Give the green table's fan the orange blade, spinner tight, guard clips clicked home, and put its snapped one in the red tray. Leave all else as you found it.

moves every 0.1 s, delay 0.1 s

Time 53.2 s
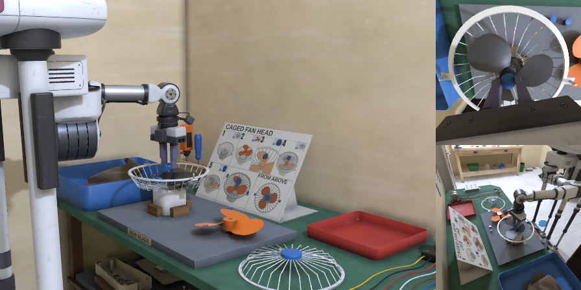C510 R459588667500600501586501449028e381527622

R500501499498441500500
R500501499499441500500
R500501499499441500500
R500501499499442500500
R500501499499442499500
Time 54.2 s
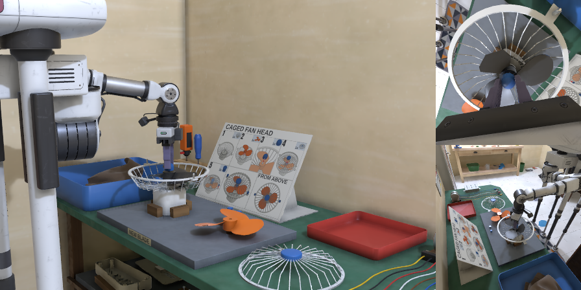C510 R459587668501600500503500600028e384515620

R500502498499486500500
hold
hold
hold
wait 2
R500500501500523500500
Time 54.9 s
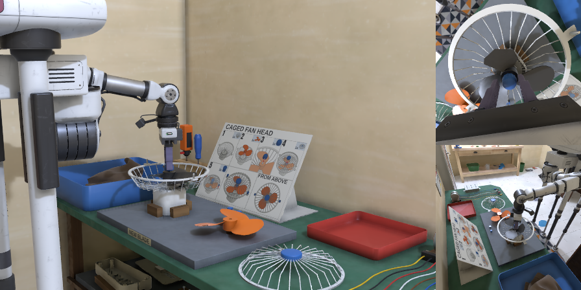C510 R459588667501600500481500598040e384513619

R500500501501546500500
R500500500501558500500
R500499500501559500500
R500499500500559500500e497515503
R500500501501558500500
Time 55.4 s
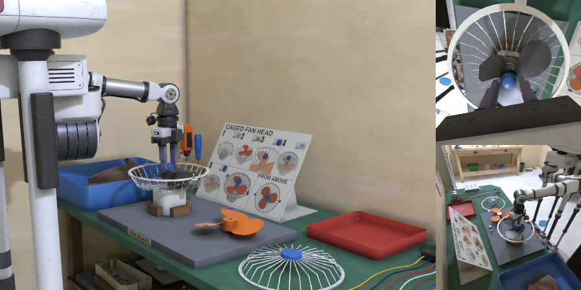C510 R459588667500600500560500580040e383517620

R500501501501558500500
R500500500501558500500
R500500500501558500500
R499500500501558500500
R500500500501559500500
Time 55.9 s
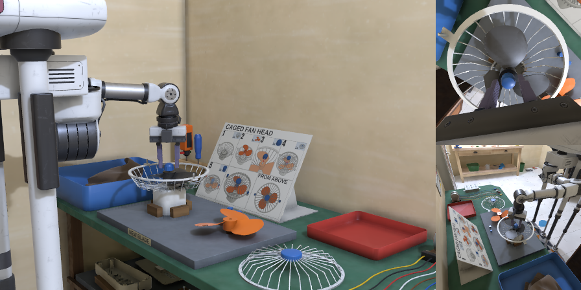C510 R459588667500600500599500488040e382523621

R500500500500559500500
R500500500500558501500
R500500500501558500500
R500500500501558500500e498511501
R499500500501558500500
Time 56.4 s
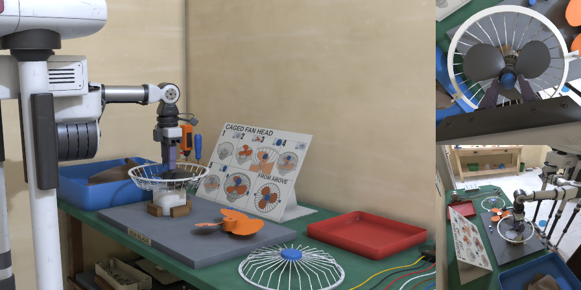C510 R459588667500600500540500408040e381527622

R500500501501559500500
R500500501500559500500
R500500500500558501500
R500500500501558501500
R500500500501558500500
